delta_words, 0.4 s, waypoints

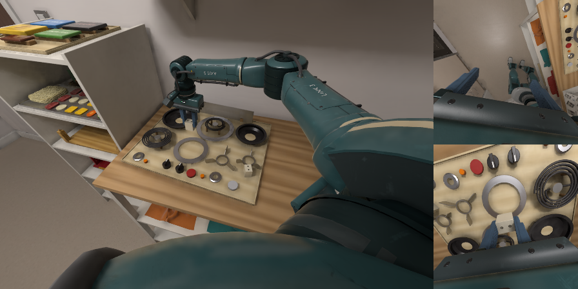R -106 414 527, -1 100 0, -94 -1 35, 33. L -413 71 0, 0 100 0, 83 0 56, 110. Base. Head -34 46. Camera 564, 0 72 70, 100 0 0

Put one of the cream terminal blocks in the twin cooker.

R up 6 away 2 tipaway 0 close 10 L down 1 B500500500 E504498
